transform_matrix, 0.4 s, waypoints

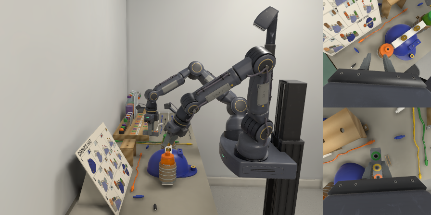R 575 -132 146, 1 0 -100, -27 -96 0, 25. L 463 275 231, 38 -31 -87, -64 -77 0, 36. Base. Camera 443 1437 648, 4 -98 -22, -100 -5 2
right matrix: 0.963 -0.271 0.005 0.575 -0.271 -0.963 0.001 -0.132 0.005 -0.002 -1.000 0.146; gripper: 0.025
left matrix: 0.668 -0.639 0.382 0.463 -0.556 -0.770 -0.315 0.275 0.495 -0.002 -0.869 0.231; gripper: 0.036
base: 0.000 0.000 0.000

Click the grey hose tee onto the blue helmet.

right matrix: 0.772 -0.636 0.007 0.520 -0.636 -0.772 -0.003 -0.067 0.007 -0.002 -1.000 0.205; gripper: 0.001
left matrix: 0.673 -0.638 0.373 0.463 -0.557 -0.770 -0.312 0.275 0.486 0.002 -0.874 0.231
